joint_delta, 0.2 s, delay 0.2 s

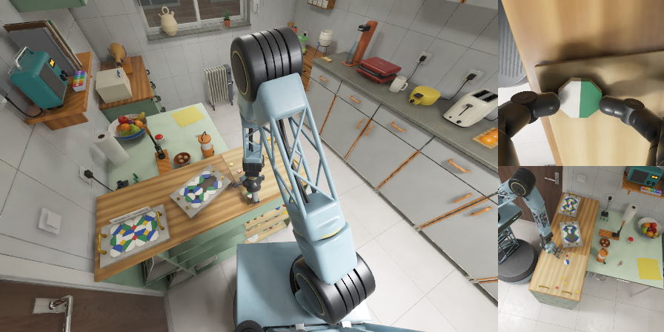R joints -26 41 -6 130 25 9 -18, 506 166 24, 0 0 -100, 97 24 0, 43, tips 0 -36 158, 30 114 166, 0 31 160, -30 114 166. Torso joints 623. Base. Camera 16 200 907, 62 -3 -79, -4 -100 0

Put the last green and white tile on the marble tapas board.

R432485452473530553580485t500502499i500500500m500496499r500493504 B500500500
